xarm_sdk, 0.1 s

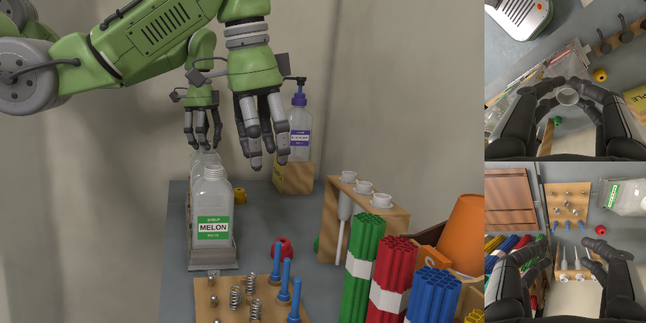R 492 -282 1025, 21 -3 -98, 11 99 0, 50, tips 18 -33 146, 18 33 146, -18 33 146, -18 -33 146. L 478 135 940, 7 -11 -99, 65 76 -4, 5, tips 19 14 145, 18 -8 146, -18 -14 145, -18 22 146. Base. Camera 314 -778 1156, 27 92 -27, 96 -27 5
right.set_servo_cartesian([491.7, -282.1, 1025.3, -179.9, 12.0, 173.7])
right.set_gripper_position(336)
right.move_thumb(18.4, -33.0, 146.4)
right.move_index(18.4, 32.8, 146.2)
right.move_middle(-18.4, 32.8, 146.2)
right.move_ring(-18.4, -32.5, 146.2)
left.set_servo_cartesian([477.8, 134.9, 939.9, -177.9, 6.8, 139.4])
left.set_gripper_position(35)
left.move_thumb(19.1, 13.7, 144.6)
left.move_index(18.4, -7.5, 146.0)
left.move_middle(-18.4, -13.5, 145.2)
left.move_ring(-18.4, 21.6, 146.2)
base.move(0.0, 0.0, 0.0)

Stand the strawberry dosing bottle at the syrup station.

right.set_servo_cartesian([518.0, -273.7, 1023.1, -179.7, 12.7, 172.1])
right.set_gripper_position(278)
right.move_thumb(18.4, -28.0, 146.4)
right.move_index(18.4, 28.8, 146.2)
right.move_middle(-18.4, 28.8, 146.2)
right.move_ring(-18.4, -28.5, 146.2)
left.set_servo_cartesian([477.4, 134.5, 939.4, -177.9, 6.8, 139.4])
left.set_gripper_position(2)
left.move_thumb(18.1, 14.2, 144.1)
left.move_index(18.4, -5.5, 142.5)
left.move_middle(-18.4, -9.5, 143.2)
left.move_ring(-18.4, 12.1, 143.2)
base.move(0.1, -0.2, 0.0)
